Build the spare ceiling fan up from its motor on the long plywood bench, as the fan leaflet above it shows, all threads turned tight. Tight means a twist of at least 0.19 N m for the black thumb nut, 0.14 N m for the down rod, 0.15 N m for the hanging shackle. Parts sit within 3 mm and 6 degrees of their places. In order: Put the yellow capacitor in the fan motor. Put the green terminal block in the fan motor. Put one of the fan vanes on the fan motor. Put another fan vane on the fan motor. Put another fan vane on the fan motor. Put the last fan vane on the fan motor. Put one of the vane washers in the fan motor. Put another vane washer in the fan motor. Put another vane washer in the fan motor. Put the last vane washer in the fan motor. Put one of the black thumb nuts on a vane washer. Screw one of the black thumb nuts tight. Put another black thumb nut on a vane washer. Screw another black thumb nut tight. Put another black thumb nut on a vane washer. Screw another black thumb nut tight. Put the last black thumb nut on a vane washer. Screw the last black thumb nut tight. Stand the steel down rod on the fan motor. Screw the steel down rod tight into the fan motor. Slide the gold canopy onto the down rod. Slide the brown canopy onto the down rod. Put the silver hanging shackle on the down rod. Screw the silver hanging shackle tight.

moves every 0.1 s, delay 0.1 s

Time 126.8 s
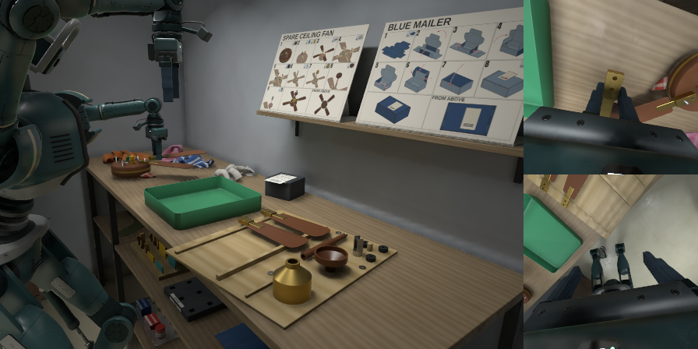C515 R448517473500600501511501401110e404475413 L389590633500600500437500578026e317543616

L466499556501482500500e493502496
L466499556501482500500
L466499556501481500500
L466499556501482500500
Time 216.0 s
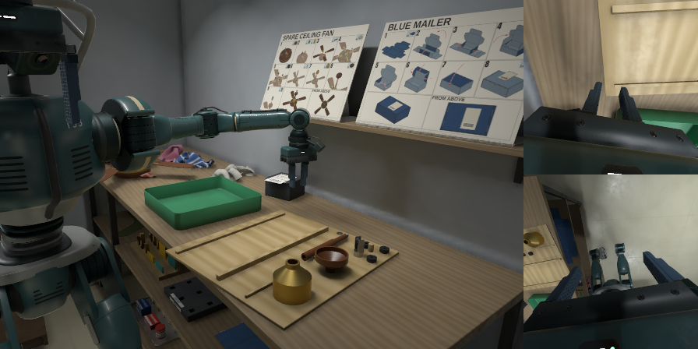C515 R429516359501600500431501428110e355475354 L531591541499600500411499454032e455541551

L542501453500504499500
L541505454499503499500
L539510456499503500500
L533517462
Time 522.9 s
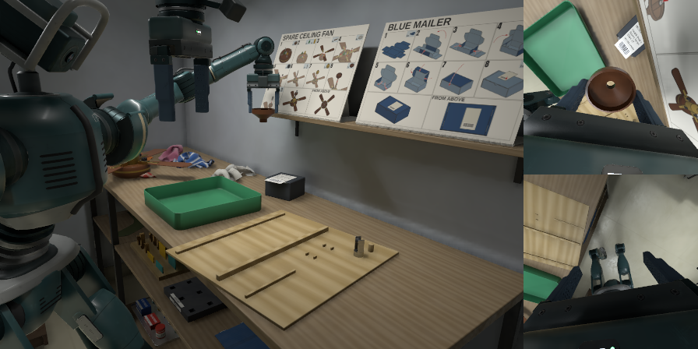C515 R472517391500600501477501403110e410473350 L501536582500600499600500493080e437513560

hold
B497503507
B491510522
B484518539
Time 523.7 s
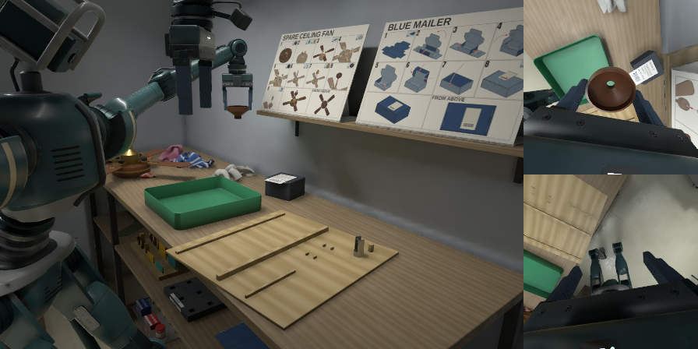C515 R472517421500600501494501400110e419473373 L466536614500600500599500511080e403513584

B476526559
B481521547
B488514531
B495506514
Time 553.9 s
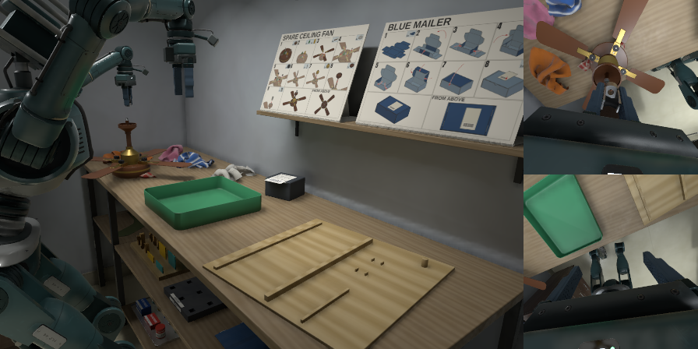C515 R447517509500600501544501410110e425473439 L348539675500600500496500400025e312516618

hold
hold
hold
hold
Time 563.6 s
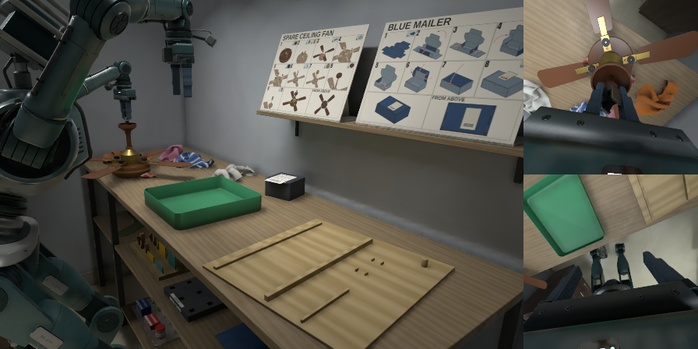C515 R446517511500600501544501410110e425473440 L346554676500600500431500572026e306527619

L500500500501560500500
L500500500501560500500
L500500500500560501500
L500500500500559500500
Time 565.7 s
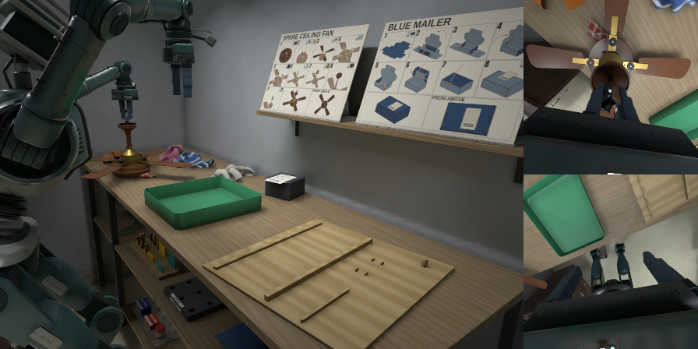C515 R446517510500600501544501410110e425473440 L346554676499600499593500462026e306526619

hold
L500500500500500500500
hold
L500500500500487500500
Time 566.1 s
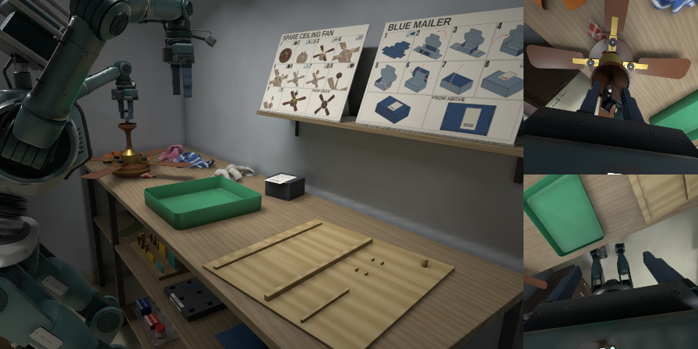C515 R446517510500600501544501410110e425473440 L346554676499600500593500462037e306527619

L500500500500464500500e498497499
L500500499500447500500
L501500499500441499500
L500501500500440499500
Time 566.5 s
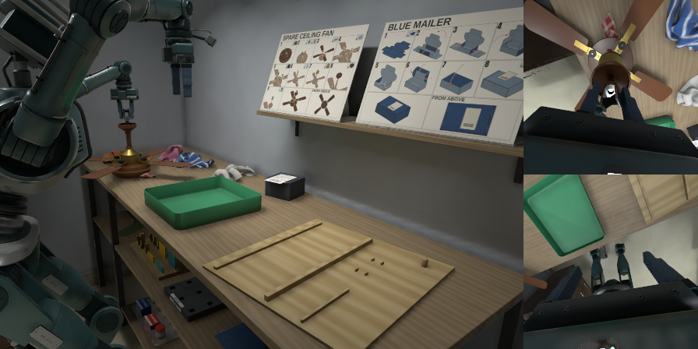C515 R446517510500600501544501410110e425473439 L347554675500600500596500528037e305526619

L500500501500441500500
L500500500499441500500
L500500500499440500500
L500500500500440500500e499498499
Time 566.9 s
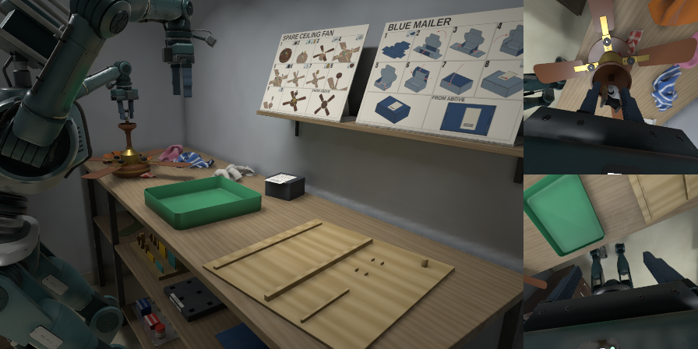C515 R446517510500600501544501410110e425473439 L347554675500600499550500586037e306527619

L500500500500441500500
L500499500500441499500
L500500500500440500500
L500500500500440500500
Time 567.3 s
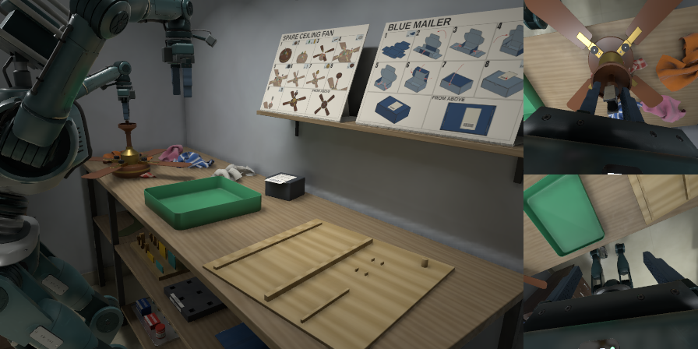C515 R446517510500600501544501410110e425473440 L346554676500600500456500590037e305527619

L500500500500441500500
L500500500500441499500
L500501500500440499500e499499499
L500500500500440499500
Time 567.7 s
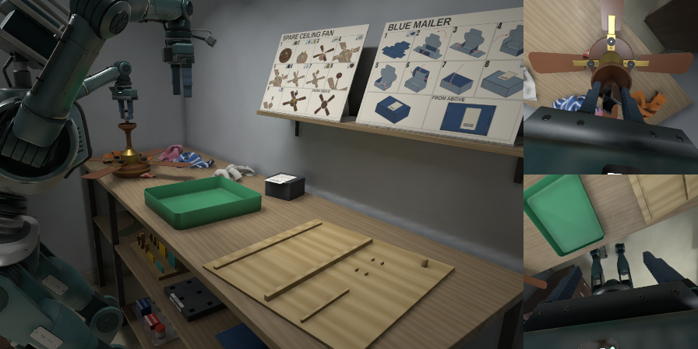C515 R446517510500600501544501410110e425473440 L347554676500600501403500524037e305527619

L500499500500440499500
L500500500499441500500
L499501500499441500500
L500500500500441500500e500499500
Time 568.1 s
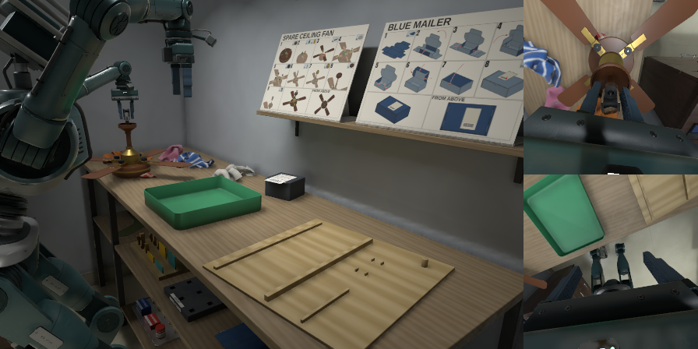C515 R446517510500600501544501410110e425473440 L346554676500600500419500441037e306527619

L500500500500440500500
L500500500500440499500
L500500500500441499500
L500500500500454500464e499497499
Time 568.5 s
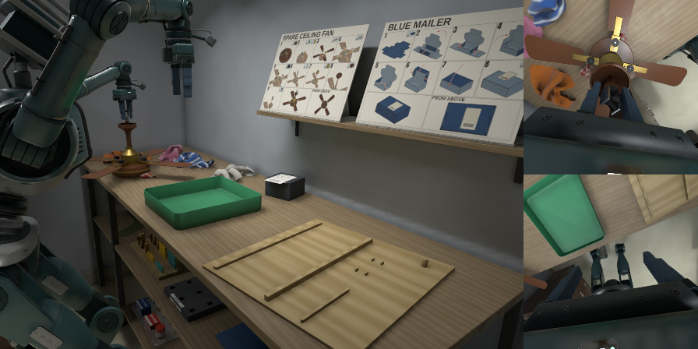C515 R446517510500600501544501410110e425473440 L346554676500600500483500402037e306527619

L500500500500477500500
hold
L500501500500499500500
hold
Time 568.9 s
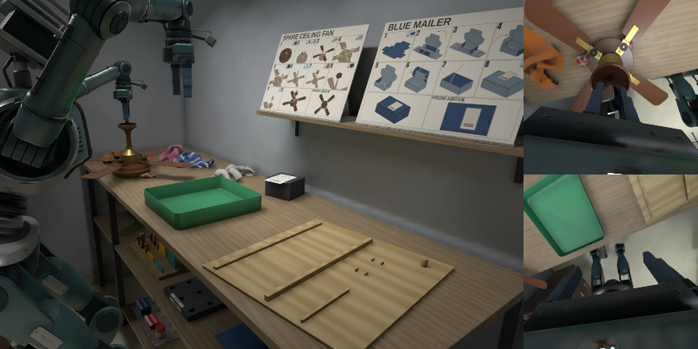C515 R446517510500600501544501410110e425473440 L347554676500600500514500401026e306526619

hold
L500501500500514500500
L500501500500537500500
L500501500500553500500
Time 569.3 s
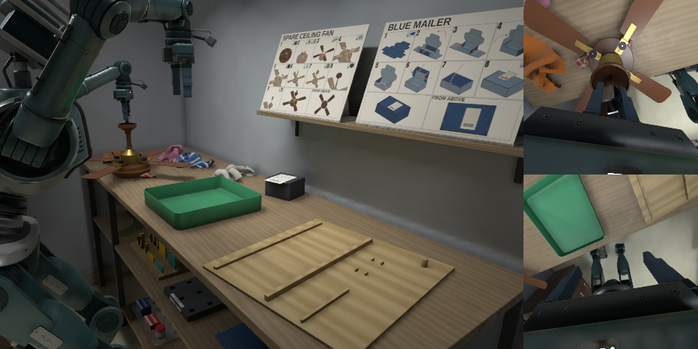C515 R446517510500600501544501410110e425473440 L347554676500600500500500400026e306526619

L500501500500558500500
L500501500501559500500
L500501500501560500500
L500501500501560500500
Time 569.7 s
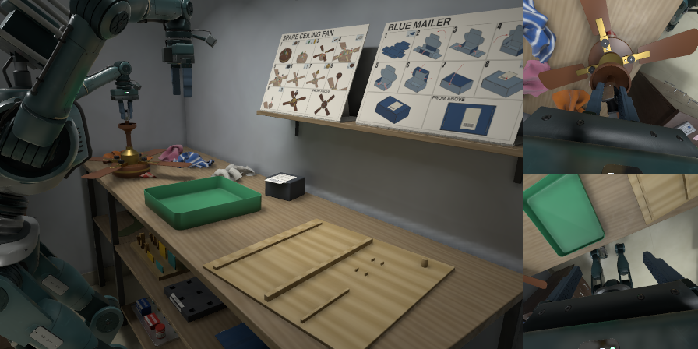C515 R446517510500600501544501410110e425473440 L346554676500600500425500434026e306527619

L500501500501560500500e498498499
L500501500501559500500
L500501500501559500500
L500501500500560500500
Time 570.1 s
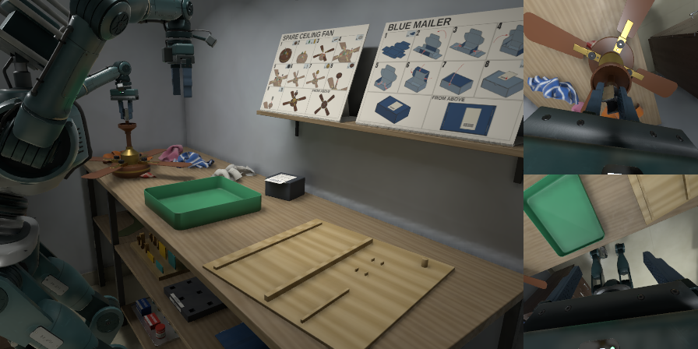C515 R446517510500600501544501410110e425473440 L346554676500600500403500526026e305527619

L500501500500560500500
L501501500501560500500
L500501500501560500500
L500501500500559500500
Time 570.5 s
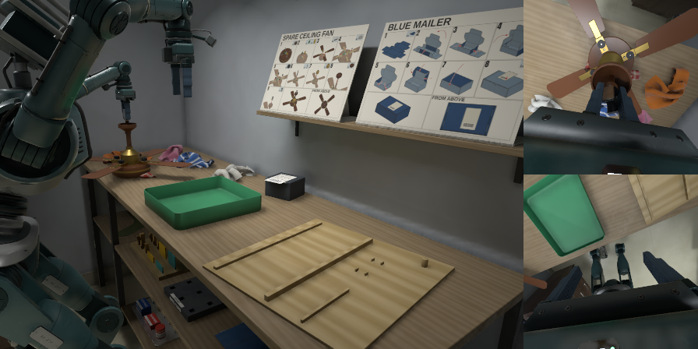C515 R446517510500600501544501410110e425473440 L346554676501600500458500591026e305527619

L500501500500559501500e500498499
L500501500501560500500
L500501500500560500500
L500501500500559501500
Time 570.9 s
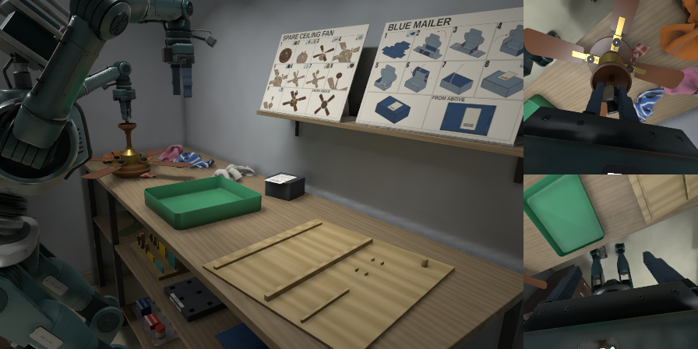C515 R446517510500600501544501410110e425473440 L346554676500600499543501590026e306526619

L500501499501559500500e498498500
L500501499501560500500
L500501500501560500500
L500501500500560500500
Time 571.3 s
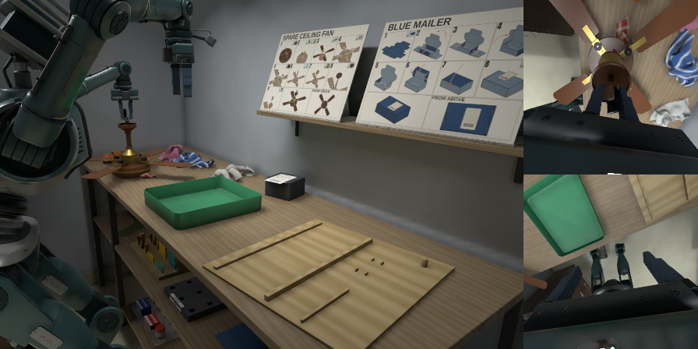C515 R446517511500600501544501410110e425473440 L346554676500600499593500536026e305526619

L500501500501560500500
L500500500501546500500
L500500500500523500500
hold
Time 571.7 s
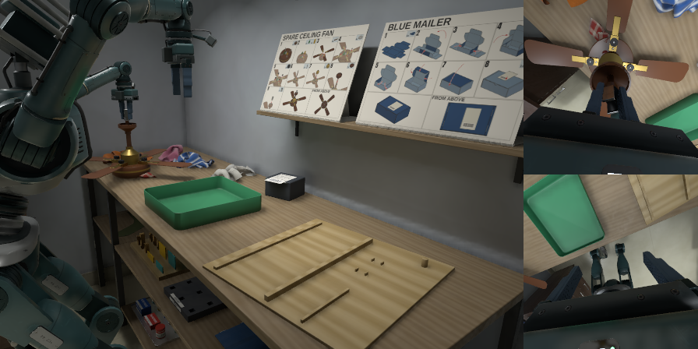C515 R446517510500600501544501410110e425473440 L346554676500600499593500463026e306526619

hold
hold
L500500499500500500511
hold
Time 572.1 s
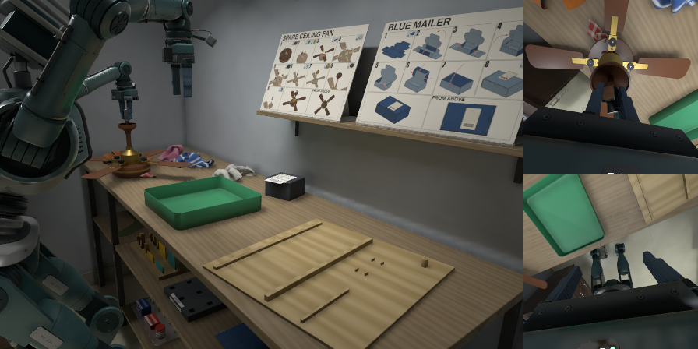C515 R446517510500600501544501410110e425473440 L346554676500600499593500462026e306526619

L500500500
hold
L500500500500487500500
L500500500500464500500
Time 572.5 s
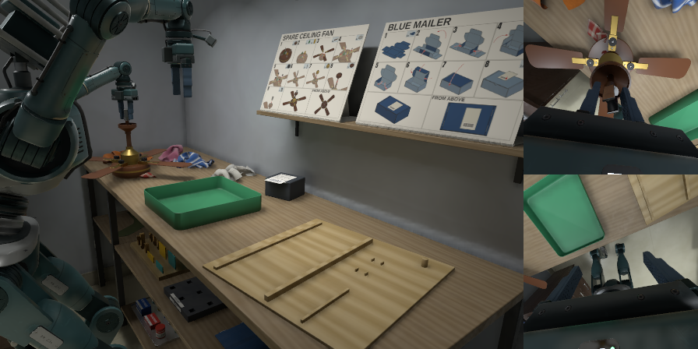C515 R446517510500600501544501410110e425473440 L346554676500600499593500464037e306526619

L500500500500447500500
L500500500500441500500e499499499
L500501500500440500500
L501500500500441500500
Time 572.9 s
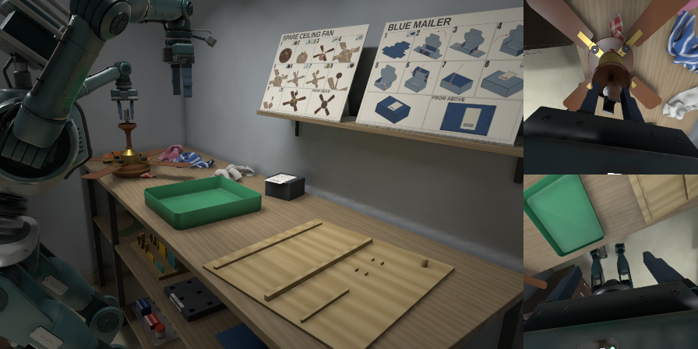C515 R446517510500600501544501410110e425473440 L346555676500600500588500548037e305527619

L500500500500441500500
L500500500500440500500
L500500500500440499500e499498500
L500500500500441499500
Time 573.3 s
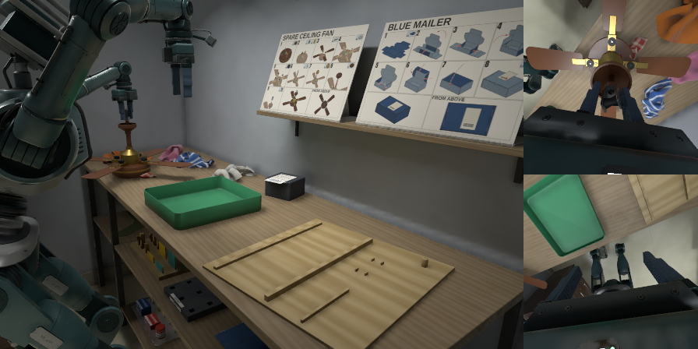C515 R446517510500600501544501410110e425473440 L347555675500600500530500595037e306527619

L500499500500441499500
L500501500499440500500
L500500500499440500500
L500500500500440500500
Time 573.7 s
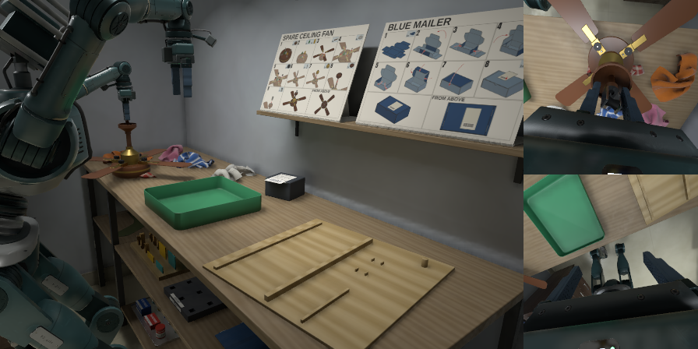C515 R446517510500600501544501410110e425473440 L347555676500600500447500585037e305527619

L500500500500441499500e499498500
L500500500500441499500
L500499500500440499500
L500501500499440500500
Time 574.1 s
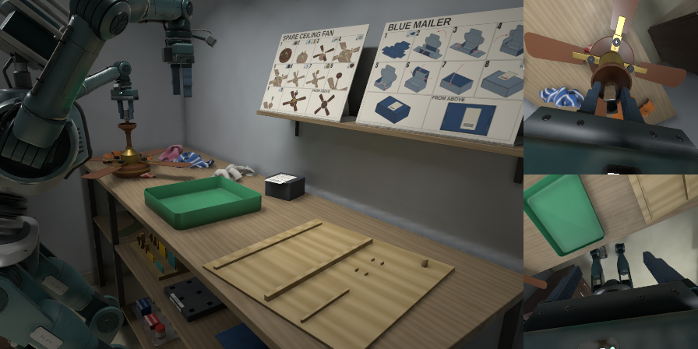C515 R446517510500600501544501410110e425473440 L347554676500600501401500514037e305527619

L500501500499441500500
L500500500500441500500
L499500500500440500500
L499500500500440500500e499498499
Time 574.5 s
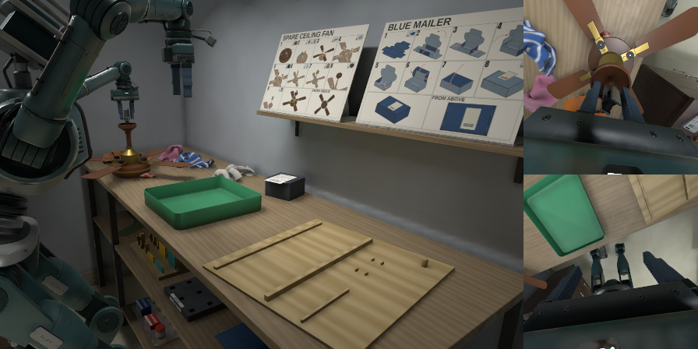C515 R446517510500600501544501410110e425473440 L346555676499600500434500425037e306527619

L500500500500441499500
L501499500500441499500
L500500500500453500464
L500500500500476500500
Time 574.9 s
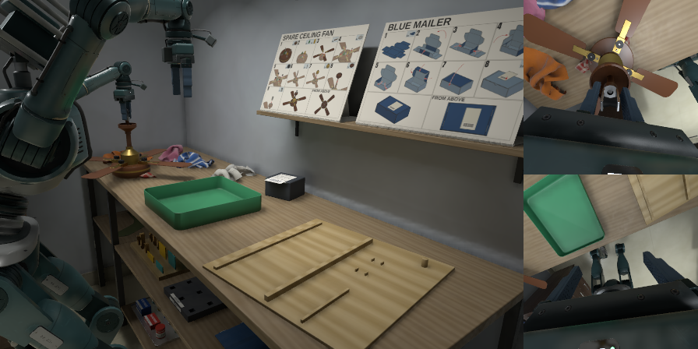C515 R446517510500600501544501410110e425473440 L346555676500600500502500400037e305527619

hold
hold
hold
hold
L500500500500513500500
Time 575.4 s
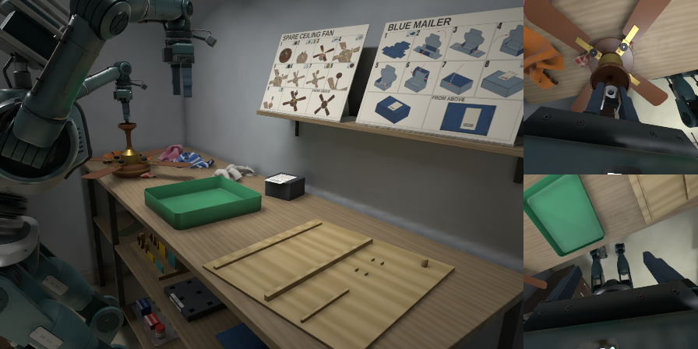C515 R446517511500600501544501410110e425473440 L346554676500600500514500401025e306527619

L500500500500536501500
L500500500500553501500
L500500500500559500500e499498499
L500500500501560500500
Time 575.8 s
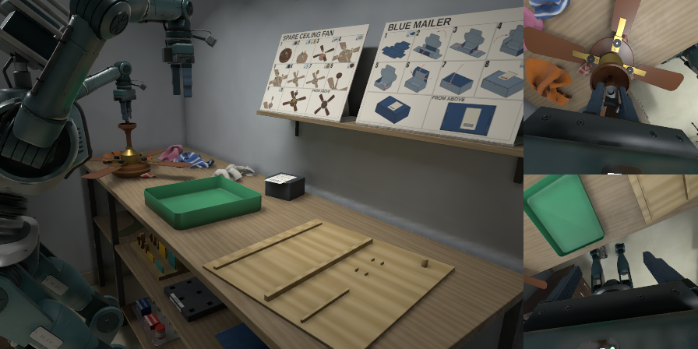C515 R446517510500600501544501410110e425473440 L346554676500600500460500409025e306527619

L500500500501560500500
L500500500501560500500
L500500500501559500500
L500500500501559500500
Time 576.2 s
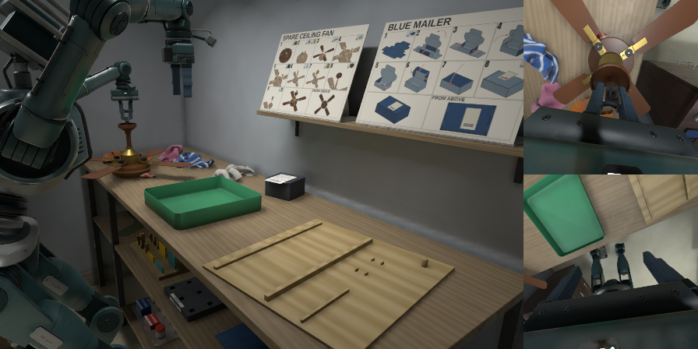C515 R446517510500600501544501410110e425473440 L346555676500600500407500462025e305527619

L500500500501560500500e498498499
L500500500501560500500
L500500500501560500500
L501500500500560500500
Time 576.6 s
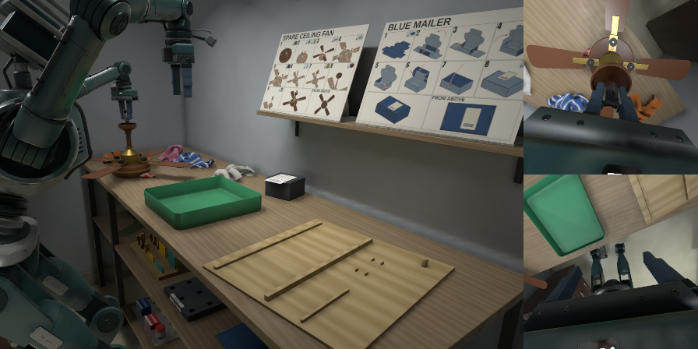C515 R446517511500600501544501410110e425473440 L346555676500600500417500556025e305527619

L501500500500559500500
L500500500501559500500
L500500500501560500500
L501500500500560500500e500498499
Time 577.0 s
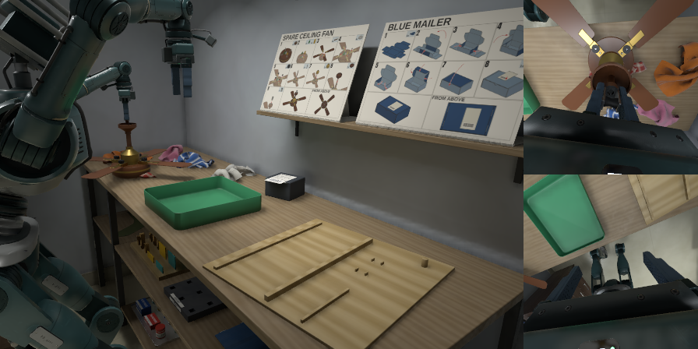C515 R446517511500600501544501410110e425473440 L346555676500600500478500598025e305527619

L501500500500560500500
L500500499501560500500
L500500499501560500500
L500500500500559500500
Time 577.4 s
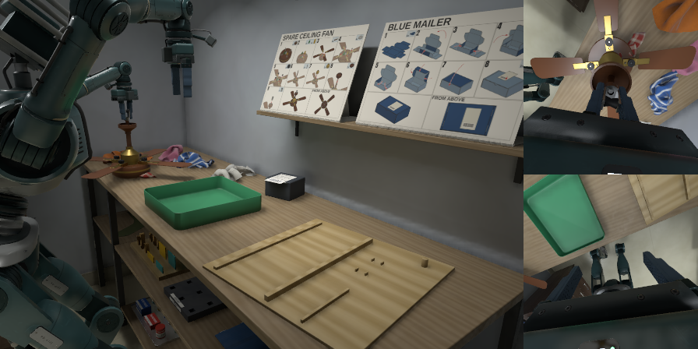C515 R446517511500600501544501410110e425473440 L346555676500600499570500572025e306527619

L500500500500559500500e499497499
L500500499501560500500
L500500499501560500500
L500500499500547500500
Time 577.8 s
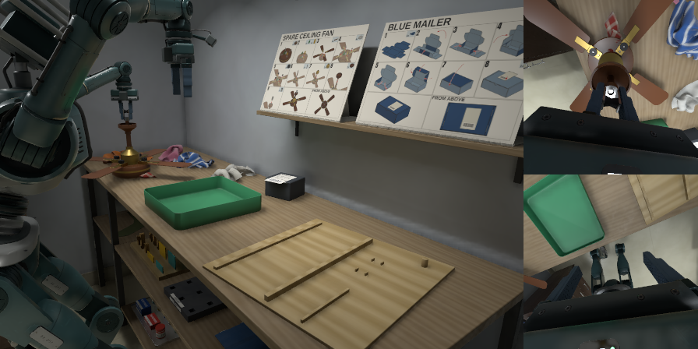C515 R446517511500600501544501410110e425473440 L346555676500600500600500493025e305526619

L500500499500523500500
L500500499500506500500
hold
hold
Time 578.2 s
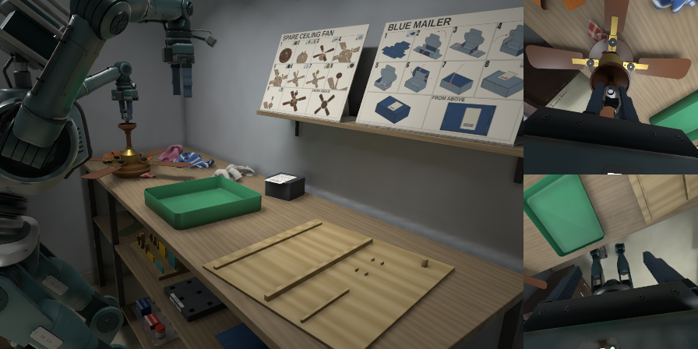C515 R446517511500600501544501410110e425473440 L346555676500600500593500462025e306526619

L500500499500500500511
hold
hold
hold
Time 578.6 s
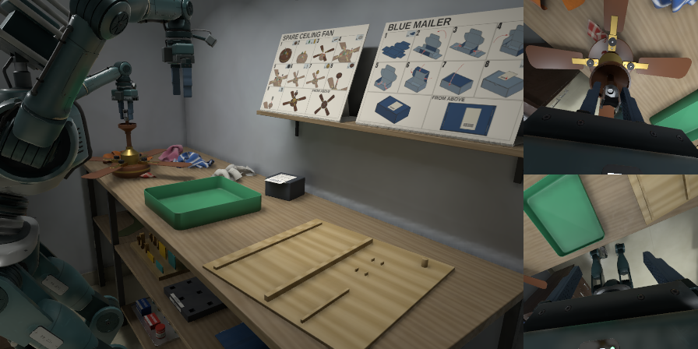C515 R446517510500600501544501410110e425473440 L346555675500600500592500462036e305527619

L500500501500486500500
L500500500500463500500
L500500500500447500500
L500500500500442500500e499498499
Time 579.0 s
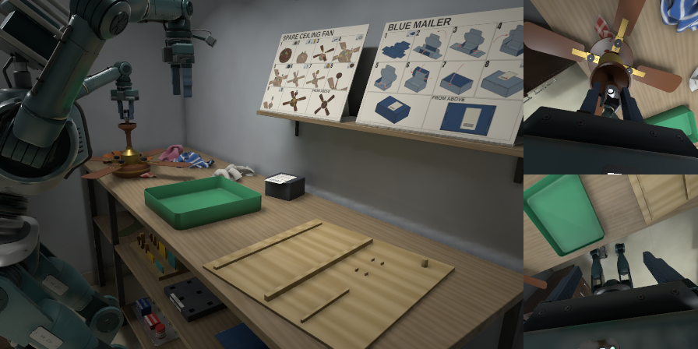C515 R446517510500600501544501410110e425473440 L347555675500600500600500506036e306527619

L500500500500440500500
L500500500500440499500
L500501500500440499500
L500500500500441500500
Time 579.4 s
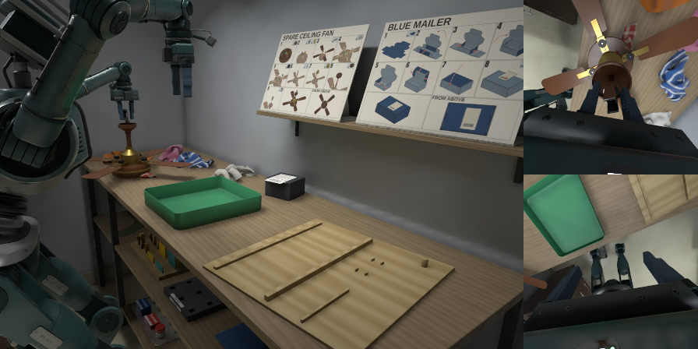C515 R446517510500600501544501410110e425473440 L346555675500600500559500581036e305527619

L500500500499441500500
L500500500499440499500
L500500500500440499500e499498500
L500500500500441500500
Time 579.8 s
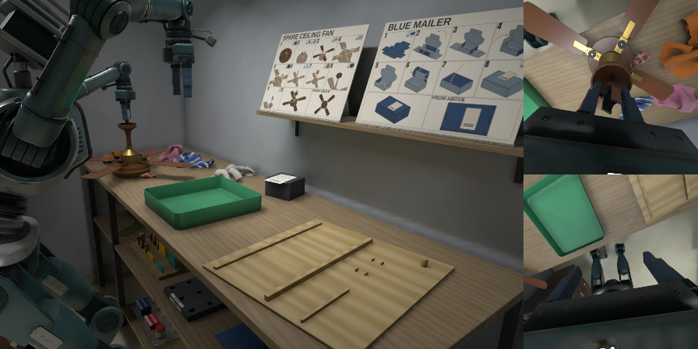C515 R446517511500600501544501410110e425473440 L346555675501600500476500597036e305527619

L500499500500441500500
L500500500499440500500
L500501500500440500500
L500500500500441500500
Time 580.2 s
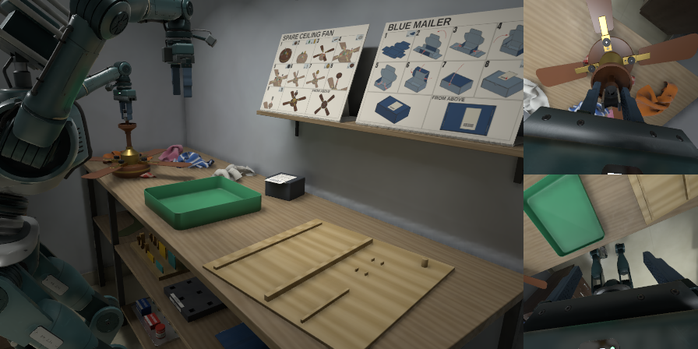C515 R446517510500600501544501410110e425473440 L347555676500600500410500544036e305527619

L500500500500441499500
L500500500500440499500e499497499
L499501500500440500500
L500499500500440500500
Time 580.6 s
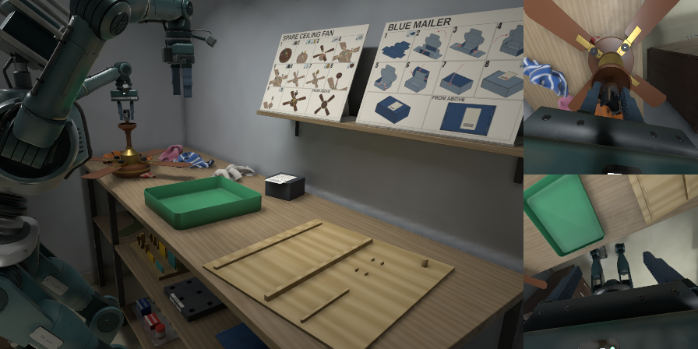C515 R446517510500600501544501410110e425473440 L346555676500600501405500470036e305527619

L500500500500441499500
L500500500500441499500
L500500500500440500500
L500500500500440500500
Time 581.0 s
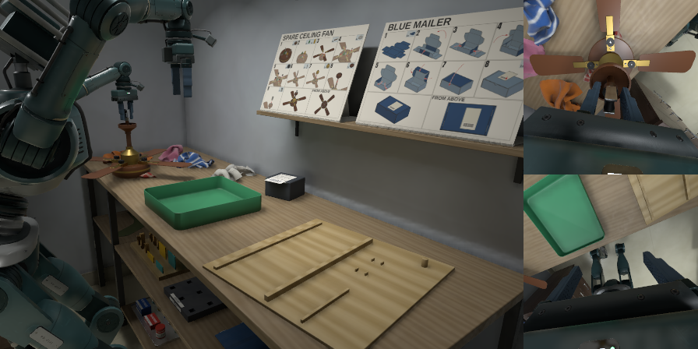C515 R446517510500600501544501410110e425473440 L346555676499600500472500404036e305527619

L500500500500454500464
L500500500500477499500
hold
hold
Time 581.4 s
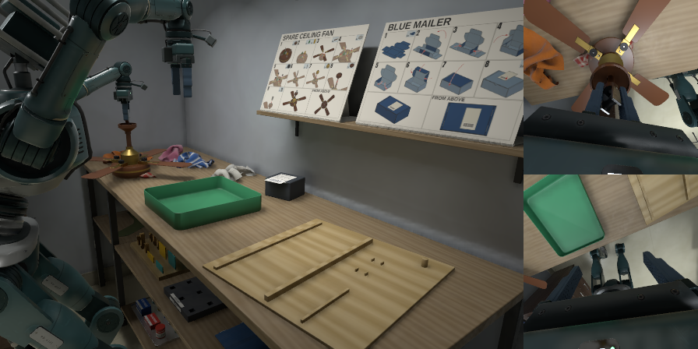C515 R446517511500600501544501410110e425473440 L346555676500600500514500401026e306528619

hold
hold
L500500500500513500500e498496499
L500500500500535501500
L500500500500551501500
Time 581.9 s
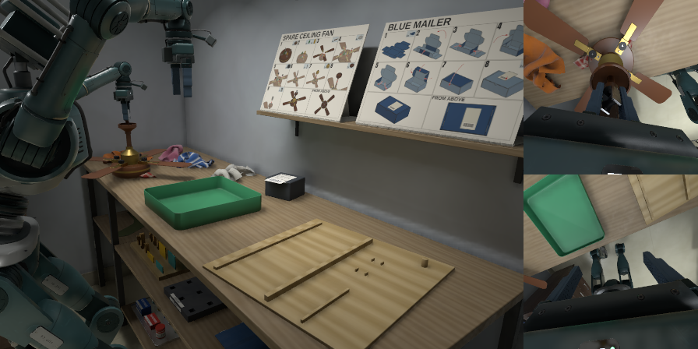C515 R446517511500600501544501410110e425472440 L347555676500600500491500400026e305526619

L500500500500556501500
L500500500501557500500
L500500500501557500500
L500500500501557500500
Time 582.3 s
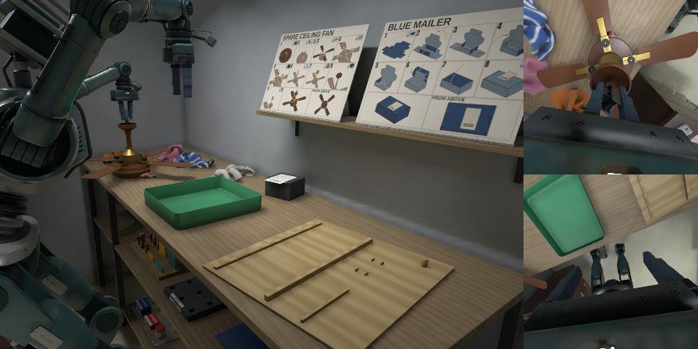C515 R446517511500600501544501410110e425473440 L346555676500600500427500432026e305527619

L500500500501557500500
L500500500501557500500
L500500500501557500500e498498498
L500500500501557500500
